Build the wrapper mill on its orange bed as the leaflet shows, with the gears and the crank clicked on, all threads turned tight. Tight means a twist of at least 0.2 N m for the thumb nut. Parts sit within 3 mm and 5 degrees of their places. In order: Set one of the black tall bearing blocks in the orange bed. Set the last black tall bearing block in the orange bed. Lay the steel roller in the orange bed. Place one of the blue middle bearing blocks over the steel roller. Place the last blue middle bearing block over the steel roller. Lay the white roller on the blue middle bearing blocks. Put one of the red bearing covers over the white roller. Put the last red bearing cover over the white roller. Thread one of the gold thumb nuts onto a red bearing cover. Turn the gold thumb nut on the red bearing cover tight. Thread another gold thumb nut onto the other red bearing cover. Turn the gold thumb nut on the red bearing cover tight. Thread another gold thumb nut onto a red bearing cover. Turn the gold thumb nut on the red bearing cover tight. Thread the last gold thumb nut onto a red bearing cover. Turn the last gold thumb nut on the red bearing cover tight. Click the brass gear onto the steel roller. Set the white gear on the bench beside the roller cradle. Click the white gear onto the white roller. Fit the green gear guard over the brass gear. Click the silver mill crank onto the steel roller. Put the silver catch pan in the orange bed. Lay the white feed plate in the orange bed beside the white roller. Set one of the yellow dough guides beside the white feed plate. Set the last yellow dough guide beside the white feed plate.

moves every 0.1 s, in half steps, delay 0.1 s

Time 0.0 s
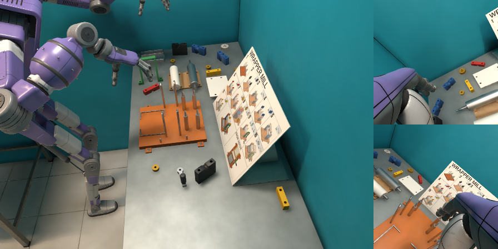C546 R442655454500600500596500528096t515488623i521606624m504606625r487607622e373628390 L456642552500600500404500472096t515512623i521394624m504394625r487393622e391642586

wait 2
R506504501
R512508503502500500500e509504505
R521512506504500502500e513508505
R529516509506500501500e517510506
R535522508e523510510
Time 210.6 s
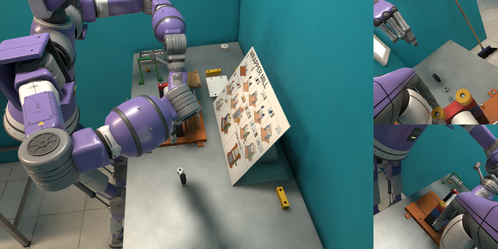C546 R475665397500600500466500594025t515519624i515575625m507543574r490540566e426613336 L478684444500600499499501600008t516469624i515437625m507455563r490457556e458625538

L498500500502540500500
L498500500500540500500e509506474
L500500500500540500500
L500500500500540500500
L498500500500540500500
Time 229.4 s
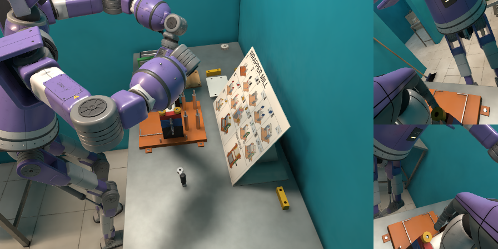C546 R469665433500600500436500577025t515519624i515575625m507543574r490540566e444613359 L460683485499600498576502564010t516471624i515437625m506455563r490458556e422622535

L499504502502598501500
L499504502502592501500
L501504503502558501500
L501504503500524500500
hold
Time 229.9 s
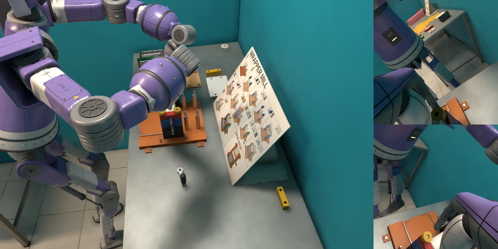C546 R469665433500600500436500577025t515519624i515575625m507543574r490540566e444613359 L460683485498600499599502510010t516471624i515437625m506455563r490458556e426623521

hold
L500500500500500500500
hold
Lt501484496i503517494m500500499r500499500
hold
L500500500
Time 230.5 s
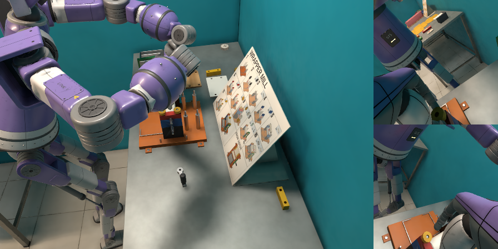C546 R469665433500600500436500577025t515519624i515575625m507543574r490540566e444613359 L460683485498600499600502509010t516471624i515437625m506455563r490457556e426623521

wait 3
Lt501485495
L502504501500496500500t500492498i501508498
L501506503502492501500t500501500i500499500
L501506503503488499500
L500506500500480500500t501502500i500499500
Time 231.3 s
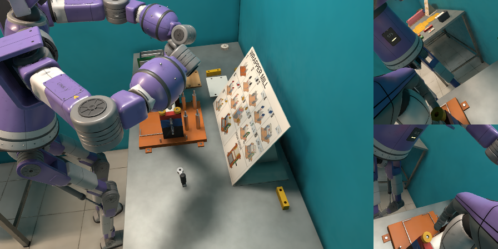C546 R469665433500600500436500577025t515519624i515575625m507543574r490540566e444613359 L460683485498600500599502513012t515472624i516436626m506455562r490457556e426623522

L500502500500462500500t500502500i500499500
L500500500500442500500t500503500i500497500
L501500503500422500500t500508500i500491500m500501505r500502504e477504569
L502500501498410499500t500513500i500486500m500502507r500503506
L500500500498404499500t500515500i500485500m500502508r500502507
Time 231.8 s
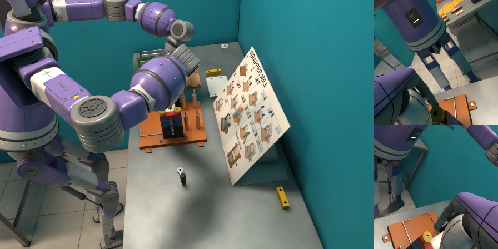C546 R469665433500600500436500577025t515519624i515575625m507543574r490540566e444614359 L461684485499600500582501558021t515478624i516429626m506456565r490458558e422625535

L500500500498402499500t500510500m500500506r500501505e451500590
L500498500497402501500m500499504r500500504
L500498500497402501500m500499503
L500502500498404499500e449476568
L499500502500408500500
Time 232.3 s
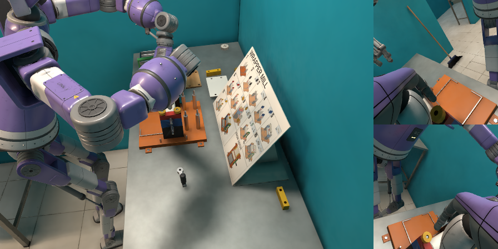C546 R469665433500600500436500577025t515519624i515575625m507543574r490540566e444613359 L461684485499600499517501598039t515490624i516416626m506457573r490460565e411624552

L498498499498440499500
hold
hold
hold
L496498514502500501500
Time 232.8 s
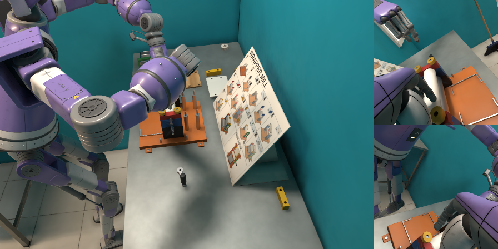C546 R469665433500600500436500577025t515519624i515575625m507543574r490540566e444613359 L461684485501600498474502596039t515491624i516416626m506456574r490460566e405619560

L491496527504500502500
L478496532
L466500529
L469502532
L482502538i500504500e474494519
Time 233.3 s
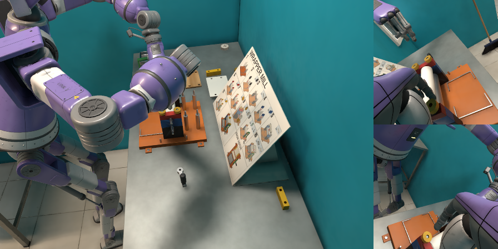C546 R469665433500600500436500577025t515519624i515575625m507543574r490540566e444613359 L457683491500600500474500596041t515491624i515412625m506456574r490460566e401618564

L505502539i500507500
L524500534i499508500
L540502519i498507500
L548500501i496503499
L534502476i497498499
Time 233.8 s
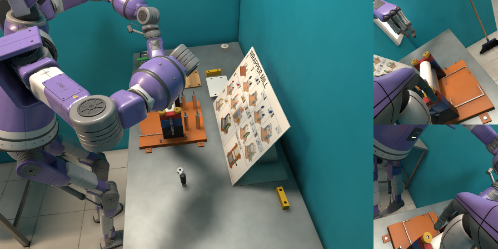C546 R469665433500600500436500577025t515519624i515575625m507543574r490540566e444613359 L457683499500600500474500597037t515491624i517420626m506456574r490460566e398619566

L518500462i497496500
L495500461i499495500
L477500466i500494501
L464502482i501495500
L460502502i502499500e481488518
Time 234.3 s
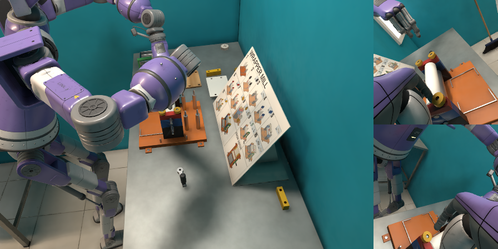C546 R469665433500600500436500577025t515519624i515575625m507543574r490540566e444613359 L461683491500600500473500596040t515490624i513415625m506456574r490460566e402619562

L469500522i503502500
L481500535i503506501
L502500540i502509501
L524500536i500511501
L540500519i499510500
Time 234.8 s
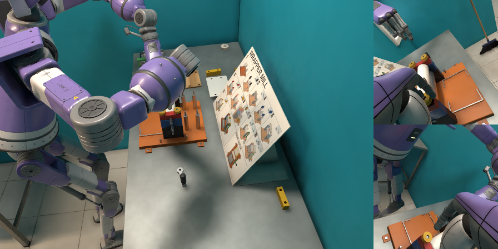C546 R469665433500600500436500577025t515519624i515575625m507543574r490540566e444614359 L454684496500600500474500597042t515491624i518410625m506456574r490460566e397618567

L546500500i497505500
L534502476i498499500
L518502464i497495500
L495502461i497493500e518488484
L476500466i498491500e507484494
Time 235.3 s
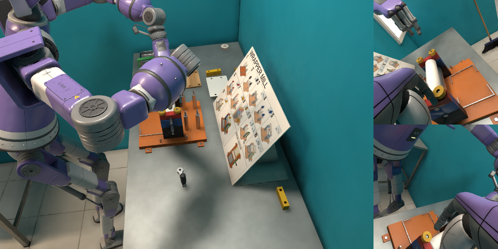C546 R469665433500600500436500577025t515519624i515575625m507543574r490540566e444614359 L462684495500600500474500597035t515490624i516424625m506456574r490460566e402620563

L463500480i500492500
L457502499
L467500521
L482500536i502505500
L505502539i502507500
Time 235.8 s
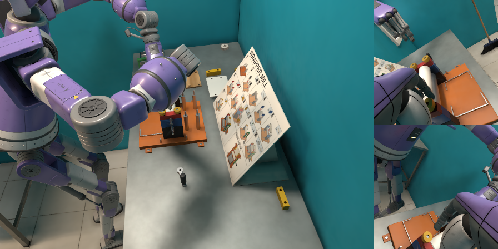C546 R469665433500600500436500577025t515519624i515575625m507543574r490540566e444613359 L455684492500600500474500596043t515490624i514409625m506456574r490460566e399617565

L524502536i500511500
L539500521i498511500
L550500504i496510500
L542502479i497501500
L520502463i497497500e530492476
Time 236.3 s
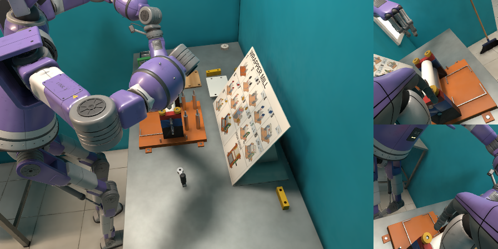C546 R469665433500600500436500577025t515519624i515575625m507543574r490540566e444613359 L461684498500600499474500597036t515491624i517423625m506456574r490460566e401620564

L495500461i497494500
L476500466i498491500
L462502482i499492500
L457502499i501497500
L467500521
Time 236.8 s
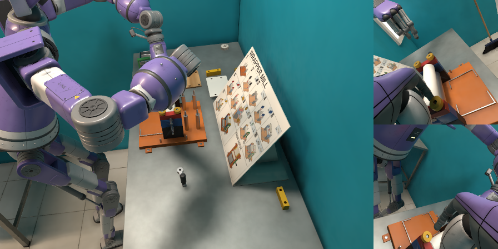C546 R469665433500600500436500577025t515519624i515575625m507543574r490540566e444613359 L459684491500600500473500596041t515490624i512412625m506456574r490460566e402618563

L482500536i503505501
L505502539i502508501
L524502534i500511501
L539502521i498512501
L550500506i496512500e526498481
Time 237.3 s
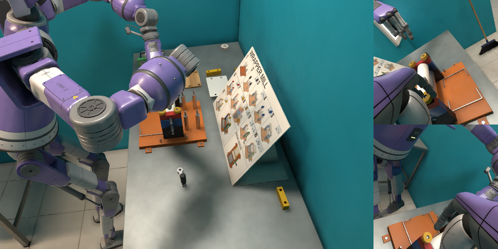C546 R469665433500600500436500577025t515519624i515575625m507543574r490540566e444613359 L455684496499600499475500597043t515491624i521409625m506456574r490460566e397619566

L548500485i494506500
L524502465i496498500
L498502460i496495500
L479500463i497491500
L473500462i499491500
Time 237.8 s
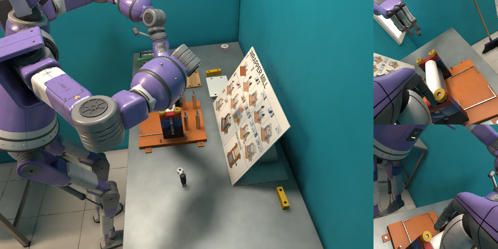C546 R469665433500600500436500577025t515519624i515575625m507543574r490540566e444614359 L462684493500600500474500596035t515490624i514425625m506456574r490460566e403619562

L475502461i500495499
L498500473
L517500481i502500500
L517500490
hold
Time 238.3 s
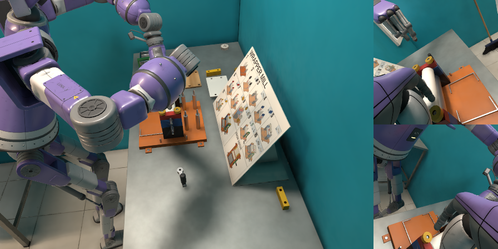C546 R469665433500600500436500577025t515519624i515575625m507543574r490540566e444614359 L460684485500600500474500597040t515491624i514415625m506456574r490460566e406618559

L500500500
Le501492498
hold
hold
L495502511
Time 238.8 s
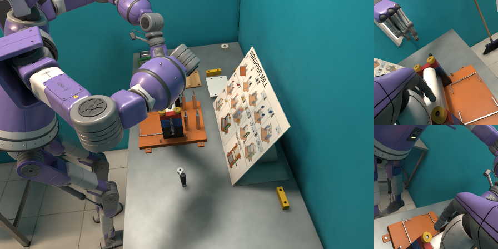C546 R469665433500600500436500577025t515519624i515575625m507543574r490540566e444613359 L461684485500600500474500597040t515491624i515416625m506456574r490460566e406617559

L488500523
L475500528
L466500529
L469500532502500501500
L482498538
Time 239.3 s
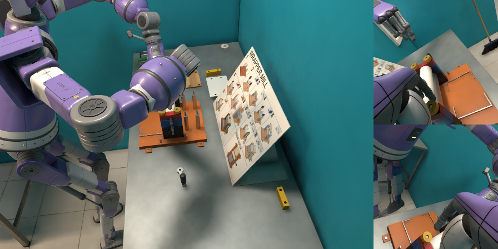C546 R469665433500600500436500577025t515519624i515575625m507543574r490540566e444613359 L456684490500600500474500597041t515491624i515413625m506456574r490460566e401617563

L492486534i500505500
L500474522i500506500
L516476487i500505500e515482489
L530490454i500501500e542488468
L537506440i500499500e550500458
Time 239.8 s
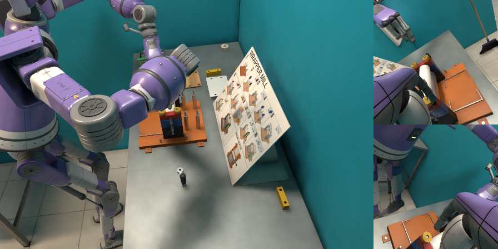C546 R469665433500600500436500577025t515519624i515575625m507543574r490540566e444613359 L454680495500600500474500597039t515491624i515417625m506456574r490460566e397615566

L531514448e543508462
L517518470e525510476
L505518489e508510491
L501512498e501506498
hold
